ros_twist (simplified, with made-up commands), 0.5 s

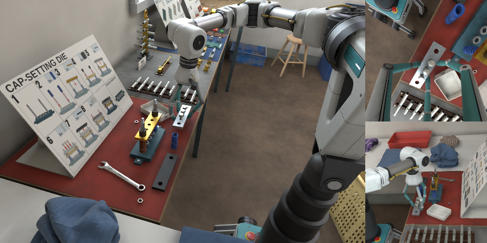R 461 -195 40, 0 0 -100, 100 0 0, 49, tips 0 -23 198, 28 22 200, -27 22 201. Base. Camera 313 574 597, 15 -79 -60, -96 -25 9

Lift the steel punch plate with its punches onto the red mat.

twist: {linear: {x: 0.000, y: 0.000, z: -0.046}, angular: {x: 0.00, y: 0.00, z: 0.00}}
gripper: {position: 0.034}
thumb: {thumb_x: 0.000, thumb_y: 0.000, thumb_z: 0.000}
index: {index_x: 0.000, index_y: 0.000, index_z: 0.000}
middle: {middle_x: 0.000, middle_y: 0.000, middle_z: 0.000}
cmd_vel: {linear: {x: 0.000, y: 0.000}, angular: {z: 0.000}}
